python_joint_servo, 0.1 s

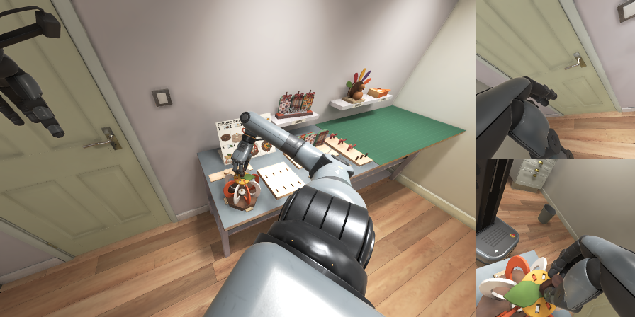R joints -7 66 17 91 103 -100 -90, 391 -508 202, 1 0 -100, 3 100 0, 15, tips 17 30 123, 25 62 125, 6 62 124, -13 42 56. L joints 113 35 -68 66 -100 90 -125, 588 -79 572, 0 0 -100, -100 0 0, 96, tips 17 13 122, 29 -106 123, 6 -107 125, -18 -107 121. Torso joints 742. Camera 100 -69 726, 44 -62 -65, -81 -59 0
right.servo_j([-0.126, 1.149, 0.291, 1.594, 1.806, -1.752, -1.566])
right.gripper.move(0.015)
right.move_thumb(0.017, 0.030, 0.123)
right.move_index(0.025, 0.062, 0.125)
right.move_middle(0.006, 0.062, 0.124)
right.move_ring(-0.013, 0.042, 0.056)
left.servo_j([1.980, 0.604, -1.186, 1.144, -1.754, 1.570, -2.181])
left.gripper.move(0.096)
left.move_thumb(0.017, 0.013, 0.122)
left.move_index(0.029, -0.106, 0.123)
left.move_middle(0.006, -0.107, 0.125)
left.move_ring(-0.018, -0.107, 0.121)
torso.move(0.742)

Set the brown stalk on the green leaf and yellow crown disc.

right.servo_j([-0.127, 1.146, 0.287, 1.590, 1.801, -1.749, -1.572])
right.gripper.move(0.000)
right.move_thumb(0.018, 0.043, 0.119)
right.move_index(0.024, 0.055, 0.123)
right.move_middle(0.006, 0.056, 0.122)
